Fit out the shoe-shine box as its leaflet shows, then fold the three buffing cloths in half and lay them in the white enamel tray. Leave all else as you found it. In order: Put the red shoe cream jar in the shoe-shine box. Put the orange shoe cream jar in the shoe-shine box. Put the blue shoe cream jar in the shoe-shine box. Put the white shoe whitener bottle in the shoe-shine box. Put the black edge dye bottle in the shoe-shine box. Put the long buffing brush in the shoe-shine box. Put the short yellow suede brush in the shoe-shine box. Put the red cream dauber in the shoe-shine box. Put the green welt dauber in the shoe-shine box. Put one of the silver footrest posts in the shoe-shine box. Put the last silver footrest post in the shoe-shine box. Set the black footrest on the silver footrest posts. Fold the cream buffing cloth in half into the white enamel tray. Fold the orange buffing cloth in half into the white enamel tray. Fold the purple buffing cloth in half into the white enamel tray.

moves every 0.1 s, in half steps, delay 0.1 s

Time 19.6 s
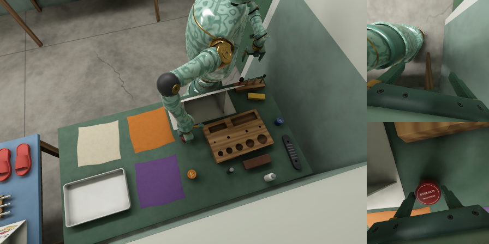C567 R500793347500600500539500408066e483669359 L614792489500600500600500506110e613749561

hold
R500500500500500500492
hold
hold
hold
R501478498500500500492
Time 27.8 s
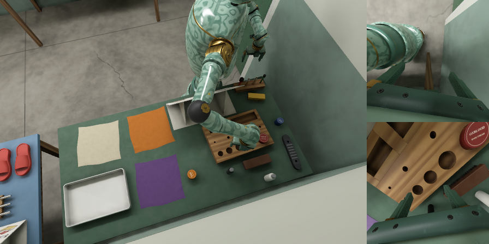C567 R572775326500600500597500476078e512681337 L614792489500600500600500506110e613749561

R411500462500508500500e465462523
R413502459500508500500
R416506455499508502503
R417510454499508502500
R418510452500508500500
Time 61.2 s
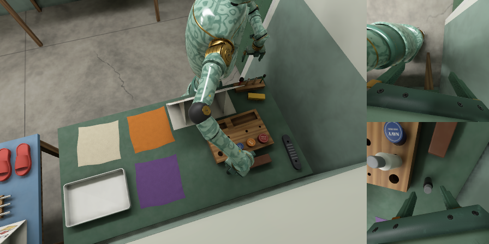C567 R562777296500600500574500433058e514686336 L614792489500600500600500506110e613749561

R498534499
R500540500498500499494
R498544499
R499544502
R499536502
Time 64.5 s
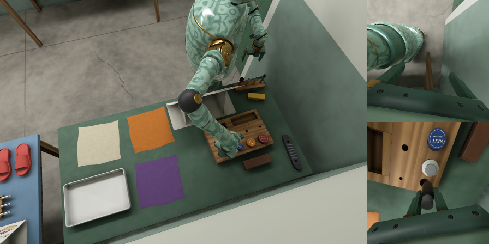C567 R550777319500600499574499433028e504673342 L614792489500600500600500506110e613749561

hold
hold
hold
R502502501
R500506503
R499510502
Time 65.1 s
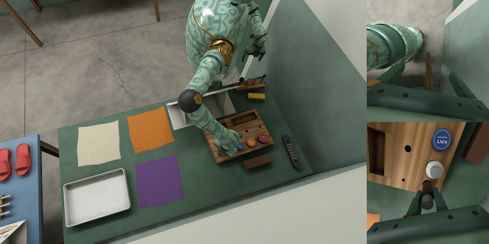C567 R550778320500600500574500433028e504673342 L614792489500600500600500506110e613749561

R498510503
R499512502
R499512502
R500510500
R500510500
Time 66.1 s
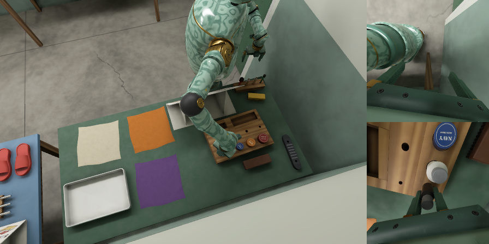C567 R550785321500600500574500433028e506676341 L614792489500600500600500506110e613749561

R500510500
R500510500
hold
R500506500
R500500500
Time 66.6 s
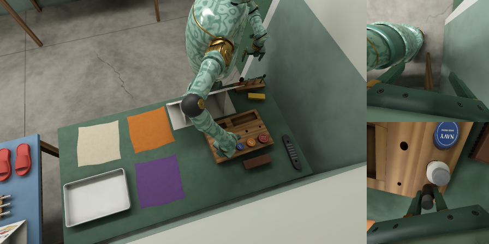C567 R550786321500600500574500433028e506677340 L614792490500600500600500506110e613749561

hold
hold
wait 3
R500500500500500500514
hold
hold
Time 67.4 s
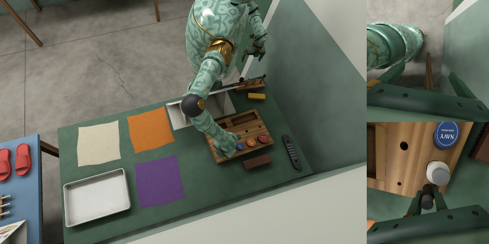C567 R550786321500600500574500433036e506677340 L614792489500600500600500506110e613749561

hold
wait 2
R499488502
R499468502
R500444500
R500422500
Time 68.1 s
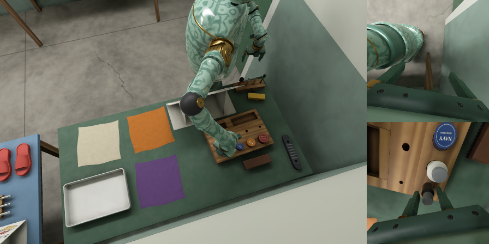C567 R550782321500600500574500433042e505675341 L614792489500600500600500506110e613749561

R509422495500504500505
R527438485502510501500
R550464475502518501509
R569486462502524501500
R580500458500530500509
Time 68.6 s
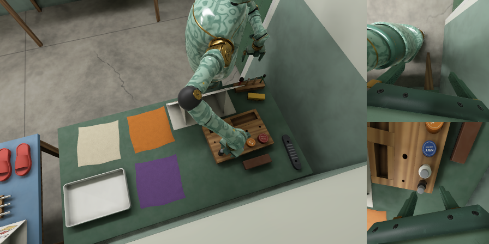C567 R557767317500600500568500427056e503669343 L614792489500600500600500506110e613749561

R584502456500532500500
R583506461500530500506
R583512471500526500500
R583524483498524499500
R584532496497520500500
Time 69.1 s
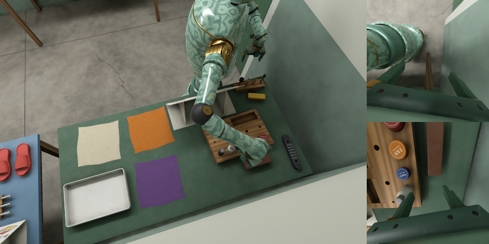C567 R579769308500600501546501411071e516686335 L614792489500600500600500506110e613749561

R584538506497518500504
R584542509497518500500
R575536507498516499500e562556502
R558528507498510499500e554536501
R536516502497506500500
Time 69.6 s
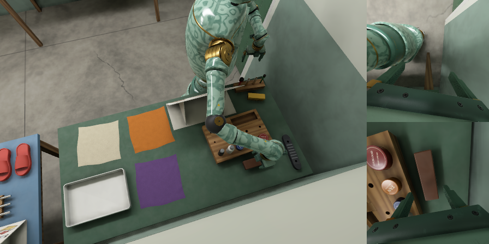C567 R599778309500600501531501405075e532706334 L614792489500600500600500506110e613749561

hold
hold
hold
hold
R499508502
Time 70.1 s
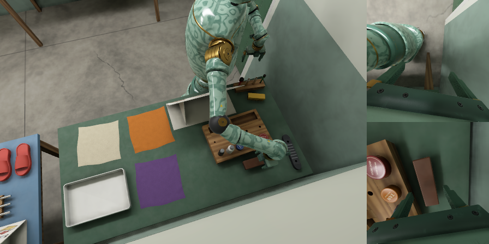C567 R602780309499600500529500404075e537709334 L614792489500600500600500506110e613749561

R499520502500500497497
R499532502
R498538503501502498497
R498542503
R499542502498500499497
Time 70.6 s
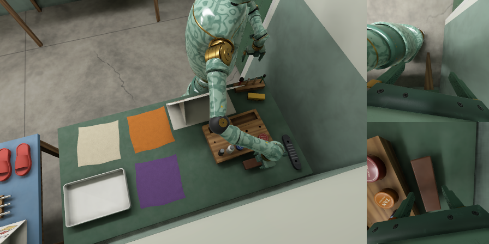C567 R602787310500600501529500404069e537711335 L614792489500600500600500506110e613749561

R498534499
R500522500
R499510502
hold
hold
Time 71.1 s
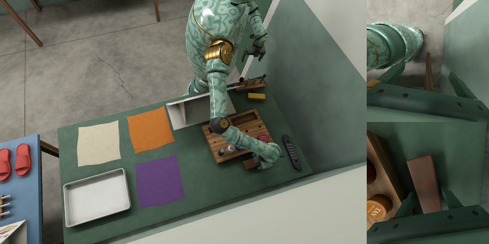C567 R602794310501600500529500404066e538714336 L614792489500600500600500506110e613749561

hold
R500500500500500500460
R500500500500500500460
R500498500500500500460
R500498500500500500490
R500498500500500500490
R500498500500500500490
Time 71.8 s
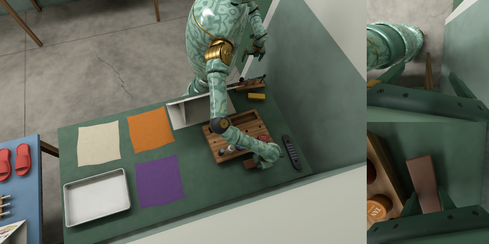C567 R602794310501600500529500404049e538714336 L614792489500600500600500506110e613749561

hold
hold
R499500502
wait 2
R502480501
R504458501
R507434500
R509422505
R506424515
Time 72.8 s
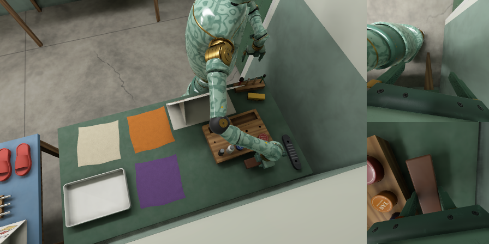C567 R603786310501600500529499404049e537711335 L614792489500600500600500506110e613749561

R502438530
R493462552502498501500
R487484573
R483498585502498501500
R483500588
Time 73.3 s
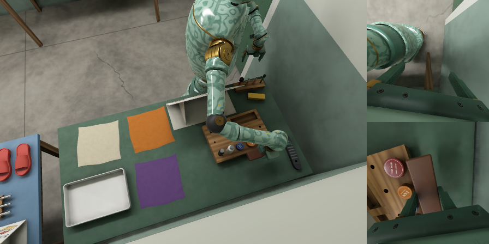C567 R602773320501600499530499405049e532704334 L614792489500600500600500506110e613749561

R483500588502498501500
R483500588
R481500587502498501500
R483500588
R483500588502498501500
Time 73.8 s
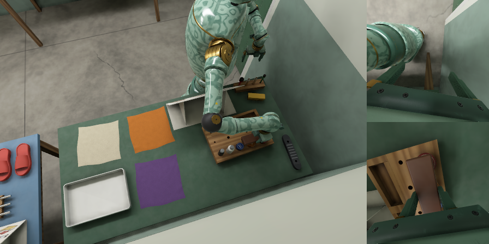C567 R598773342500600499531499405049e528702334 L614792489500600500600500506110e613749561

R483500588
R483500585502498501500
R483504585
R481514581
R481524574
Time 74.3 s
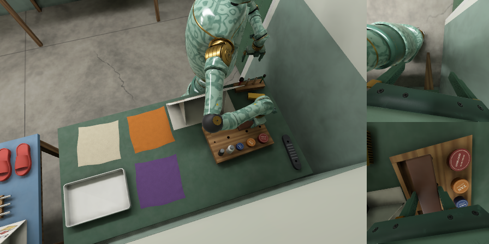C567 R593774364500600500532500405049e529705334 L614792489500600500600500506110e613749561

R486530547
R492528524
R498518509
R500506503500498500500
hold
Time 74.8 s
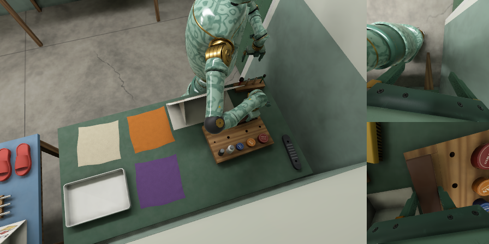C567 R590780375500600500533500405049e532711335 L614792489500600500600500506110e613749561

hold
hold
R498502499
R500508497
R498510496
R498510499
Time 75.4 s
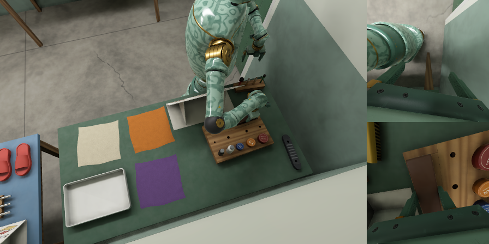C567 R590782375499600500533500406049e532712335 L614792489500600500600500506110e613749561

R500510500
R500512500
R500512500
R499510502
R499510502
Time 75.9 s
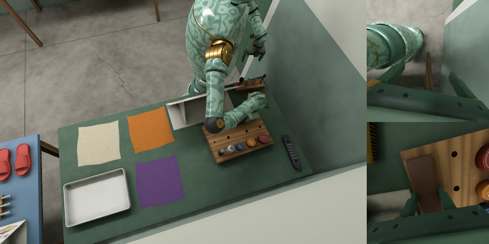C567 R590785375499600500533500406049e532713336 L614792489500600500600500506110e613749561

R500510500
R500510500
R500510500
R500510500
R500510500
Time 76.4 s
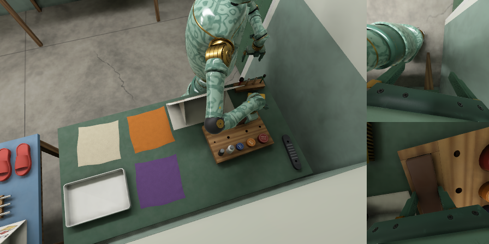C567 R590788375500600500533500406049e532714336 L614792489500600500600500506110e613749561

R499506502
R500498500
hold
hold
hold
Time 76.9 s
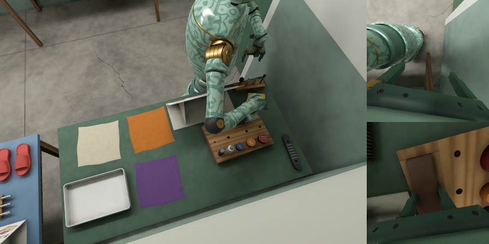C567 R590789375499600500533500406049e532715336 L614792489500600500600500506110e613749561

hold
hold
R499500502500500500517
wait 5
R498498499
R498484499
